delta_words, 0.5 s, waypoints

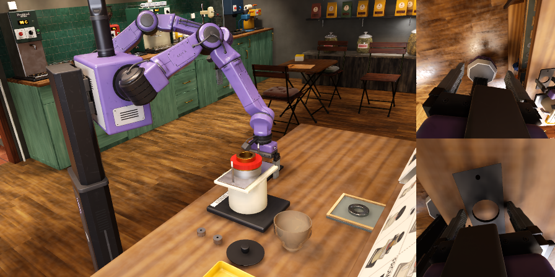R 158 621 1153, 0 100 0, 78 0 -63, 94. L 53 380 1591, 0 100 0, 52 0 -85, 94. Base. Camera 633, -3 38 93, 100 8 0

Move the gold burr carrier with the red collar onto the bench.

R left 2 up 31 near 5 tipaway 0 L right 0 B500500500
